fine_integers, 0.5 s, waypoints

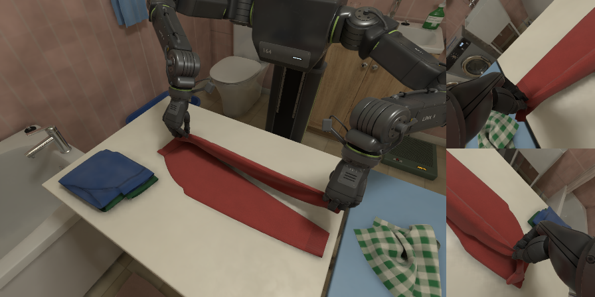R 562 -104 83, -26 -2 -97, 96 5 -26, 0, tips 13 32 105, 18 44 106, 2 43 106, -11 39 102, -23 40 92. L 557 322 90, -23 -1 -97, -97 -4 23, 0, tips 10 -37 104, 19 -42 106, 4 -45 106, -10 -39 102, -23 -40 92. Base. Camera 923 292 540, -57 -41 -71, -57 82 -2
56223,-10372,8336,-20320,-21385,2843,0,1274,3208,10547,1786,4392,10604,221,4316,10580,-1058,3865,10185,-2285,4004,9215,55720,32233,9043,21370,-20451,-2387,0,1021,-3658,10407,1879,-4243,10564,361,-4478,10586,-1049,-3850,10250,-2277,-3974,9216,0,0,0

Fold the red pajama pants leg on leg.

60003,-10223,4562,-19971,-20851,3641,0,2062,7878,7179,1485,1580,8901,500,2878,9762,-1053,3887,10172,-2271,4043,9212,60821,32698,4775,20827,-19939,-3375,0,2021,-7839,7216,1399,-1556,8962,407,-2938,9703,-1048,-3926,10246,-2272,-4010,9213,16,21,5
